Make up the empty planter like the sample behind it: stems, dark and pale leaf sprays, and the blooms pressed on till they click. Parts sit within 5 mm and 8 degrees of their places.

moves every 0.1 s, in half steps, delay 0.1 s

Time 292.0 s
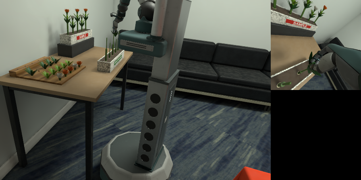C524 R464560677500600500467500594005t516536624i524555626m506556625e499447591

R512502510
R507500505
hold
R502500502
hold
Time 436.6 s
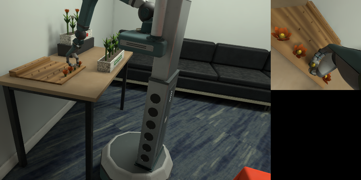C524 R400612584527596505405526519029t516526624i524569625m506571625e447474565

R500498500498504500500t500504499i500497500m500496499
Rt500503500i500499500m500497500
Rt499501500i501500500m500498500
Rt500502500
Rt500506499i500498500m500496499
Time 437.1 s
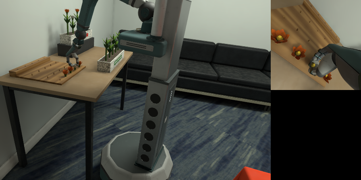C524 R400612584527596503406526522030t515524624i524568625m506570625e447474565

R500496500t500507498i499497499
R502476502t500509498i499495499m500494498
R506452509500502500500
R517432529500508500500t500507499
R526426552500514500500
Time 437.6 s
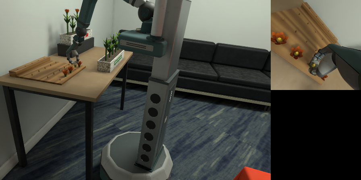C524 R401603587527596502406526524027t515526624i524567625m507569625e451467565

R536430570500518500500i500497500
R542438581500520500500
R546444588500520500500t500509498m499494498
R549448594500522498500t500508499m499495499
R552452595500522500500
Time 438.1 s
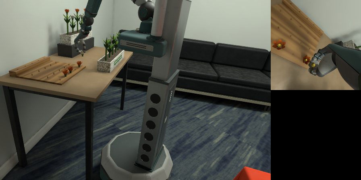C524 R410588605526596498411525539027t515526624i524566625m506569625e461457571

R552456595500522500500t500509498i499497499
R554458595500522500500t501510498i499496499m500494498
R552458597500522500500t501511497i499495498m500493497
R552460597500520500500
R554460597500520500500t500512497i499494499m500492498
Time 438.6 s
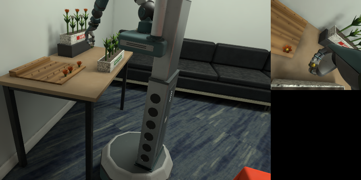C524 R424576631525596492422525557025t516527624i524566625m506568625e475451580

R554460597500520500500
R552458597500520500500
R552460595500518500500
R556460594500518500500
R561462591500518500500
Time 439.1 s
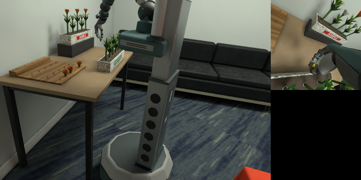C524 R436566653524596488432526569024t515527624i523565625m506568625e482451586

R566466588500518500500
R576474575500518500500t500511498i500496499
R583484562502518500500t500509498m500494498
R582496547502516500500t500508498i500497499m500495498
R574504539500514500500
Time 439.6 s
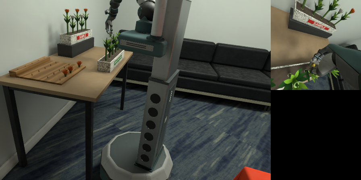C524 R454560673522596484445526579024t515527624i524565625m506568625e491452593

R554508529500510500500
R533508521500506500500
R519506514500504500500
R512504510
hold
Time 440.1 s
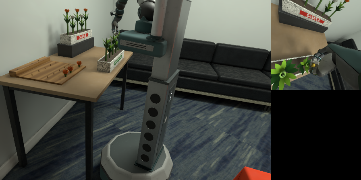C524 R464561679521596482451526583026t515526624i524566625m506568625e496454597

hold
hold
hold
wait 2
R498506500500504502500
R498512500501508504500
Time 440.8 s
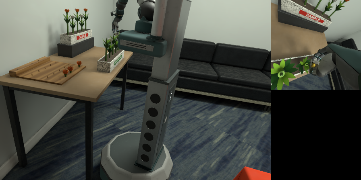C524 R464562679520596482451526583028t515525624i524566625m506570626e496454597

R498518498
R500520498
R500514500
hold
hold
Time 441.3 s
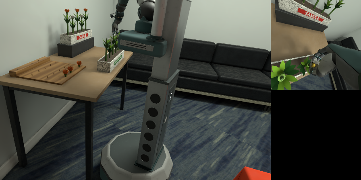C524 R464566679518597482453525585028t515525624i524566625m506570626e496456598

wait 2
R500508500t502517496i499494499m500489497
R500516500t503525492i498490497m500485495
R500520500t503527491i498489496m500484494
R500522498t503528491i498488496m499484494
R500528498t504531489i498487496m499483493
